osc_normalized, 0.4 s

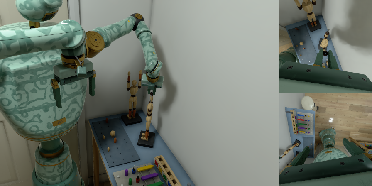R 348 -18 645, 0 1 -100, 0 -100 -1, 110. L 179 532 394, -23 30 -92, 79 61 0, 16. Base. Camera 965 -336 1080, -61 60 -51, 67 74 7

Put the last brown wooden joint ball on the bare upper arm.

[0.000, 0.000, 0.000, 0.000, 0.000, 0.000, -1.00, -0.003, -0.001, -0.043, 0.000, 0.000, 0.000, 0.99, 0.000, 0.000, 0.000]
